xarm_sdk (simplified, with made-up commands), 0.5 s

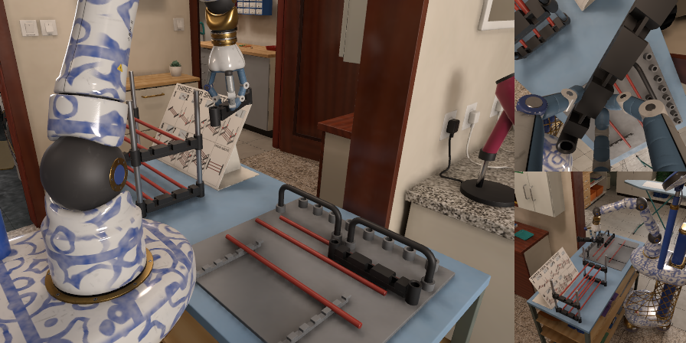R 504 232 1124, 12 1 -99, 45 -89 4, 20, tips 0 -29 147, 9 8 144, -10 8 143. Base. Camera -104 -541 1366, 62 68 -40, 75 -67 2
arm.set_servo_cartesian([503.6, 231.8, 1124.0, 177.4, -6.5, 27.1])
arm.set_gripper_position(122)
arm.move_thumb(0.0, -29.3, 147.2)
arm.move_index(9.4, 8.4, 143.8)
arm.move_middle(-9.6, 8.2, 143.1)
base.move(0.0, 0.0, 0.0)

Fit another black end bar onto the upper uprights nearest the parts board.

arm.set_servo_cartesian([428.2, 332.1, 1169.3, 180.3, -5.4, 7.1])
arm.set_gripper_position(31)
arm.move_thumb(0.0, -6.4, 137.2)
arm.move_index(11.4, -4.7, 141.3)
arm.move_middle(-12.2, -5.6, 140.6)
